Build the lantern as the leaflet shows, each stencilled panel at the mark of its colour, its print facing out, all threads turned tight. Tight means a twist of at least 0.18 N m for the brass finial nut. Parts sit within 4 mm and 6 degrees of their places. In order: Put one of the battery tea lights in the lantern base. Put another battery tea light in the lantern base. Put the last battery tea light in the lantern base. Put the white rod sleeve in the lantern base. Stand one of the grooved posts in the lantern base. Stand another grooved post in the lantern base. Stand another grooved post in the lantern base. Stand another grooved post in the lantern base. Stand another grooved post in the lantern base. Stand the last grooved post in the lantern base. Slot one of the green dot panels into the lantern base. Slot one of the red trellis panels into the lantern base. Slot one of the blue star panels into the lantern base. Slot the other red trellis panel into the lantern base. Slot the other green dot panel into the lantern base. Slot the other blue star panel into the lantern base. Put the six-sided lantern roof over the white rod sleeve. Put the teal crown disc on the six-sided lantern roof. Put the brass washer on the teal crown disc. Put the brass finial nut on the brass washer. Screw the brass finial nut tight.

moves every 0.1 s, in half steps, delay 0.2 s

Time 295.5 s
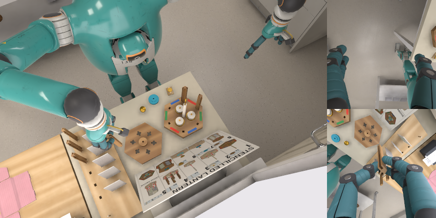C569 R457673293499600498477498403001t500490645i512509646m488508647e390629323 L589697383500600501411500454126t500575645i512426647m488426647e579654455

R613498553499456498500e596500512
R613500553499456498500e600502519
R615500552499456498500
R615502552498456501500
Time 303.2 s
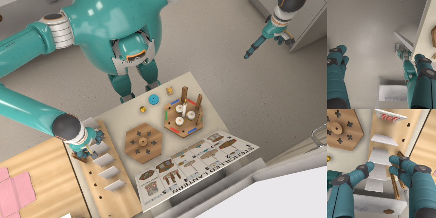C569 R423712290499600500421499438028t500477646i512522647m488522647e357642327 L589697383499600500411500454126t500575645i512426647m488426647e579655455

R458506486500514500500
R476506491501508502500
hold
hold
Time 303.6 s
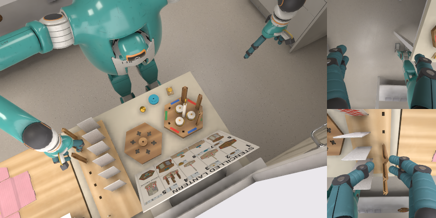C569 R410713286500600500412500452028t500477646i512522647m488522647e351645331 L589697383499600500411500454126t500575645i512426647m488426647e579655455

hold
hold
R500512500t500502500i500498500m500498500e501496502
R501524502t500503499e502498499
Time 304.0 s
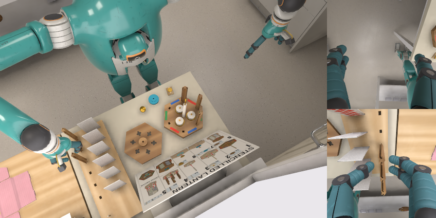C569 R409713286499600500412499452028t500477646i512522647m488522647e351645331 L590697383499600500411500454126t500575645i512426647m488426647e579655455

R501534502t500508497i500494498m500494498
R500540500t500503499i500498499m500498499
R500532500t500507498i500495498m500494498
R500522500t500499501i500500501m500500501
